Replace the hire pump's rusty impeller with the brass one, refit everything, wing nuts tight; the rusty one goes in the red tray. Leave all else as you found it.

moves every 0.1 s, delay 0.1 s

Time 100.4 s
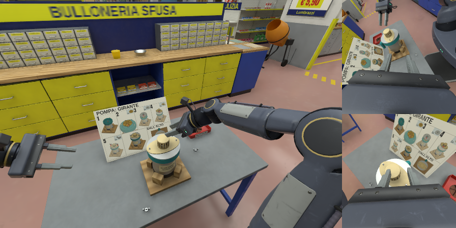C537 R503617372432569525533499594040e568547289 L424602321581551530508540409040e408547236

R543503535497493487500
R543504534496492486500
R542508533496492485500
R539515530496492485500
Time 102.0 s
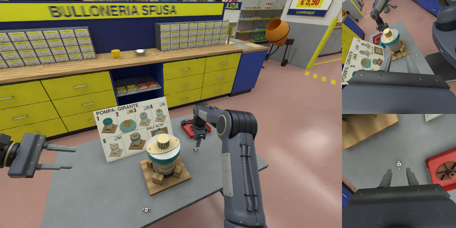C537 R540671398500600500490500599040e549576328 L424602321581551529508540409040e408547236

R501514499
R500506499
hold
hold
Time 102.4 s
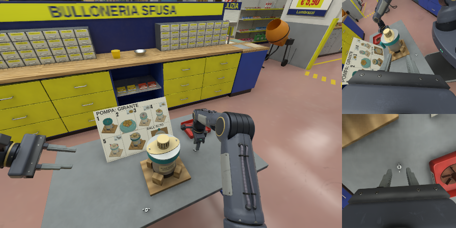C537 R540677398500600500490500599040e549580330 L424602321581551529508540409040e408547236

R501506500
R500514500
R500518499
R500518499501500500486
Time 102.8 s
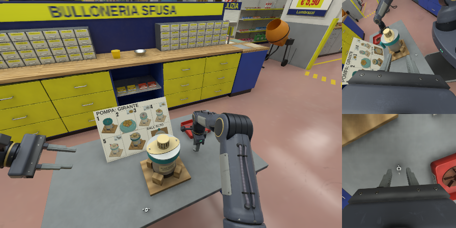C537 R540682398500600500490500599040e549582332 L424602321581551529508540409040e408547236

R501515499
R500509499
R500504499
hold
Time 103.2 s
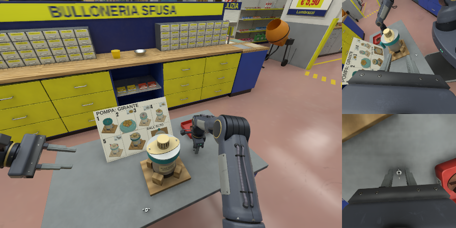C537 R540687398500600500490500599026e549585333 L424602321581551529508540409040e408547236

hold
R500499499500500500474
hold
hold
